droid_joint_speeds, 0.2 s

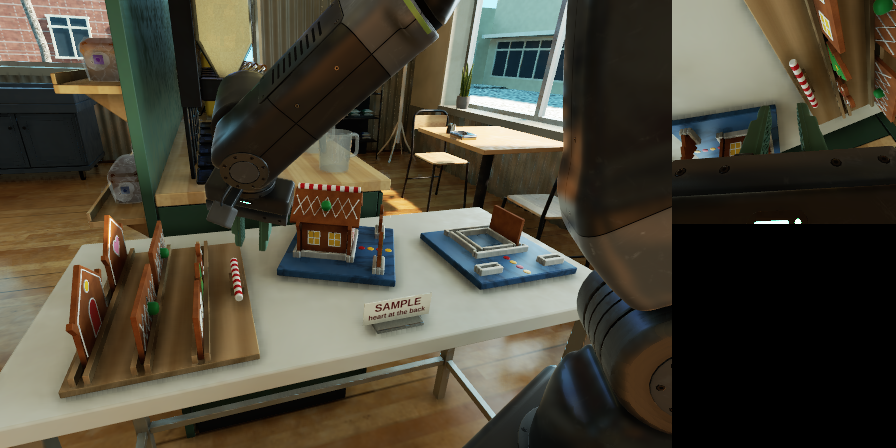R joints -35 30 103 -34 38 -76, 529 167 166, 39 -15 -91, 65 74 16, 26. Torso joints 441. Base. Camera 44 390 429, 71 -57 -41, -61 -79 4

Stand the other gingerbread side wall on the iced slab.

[-0.29, 0.24, -0.30, 0.02, 0.19, -0.47, 0.76, 0.000, 0.000, 0.000, 0.00]
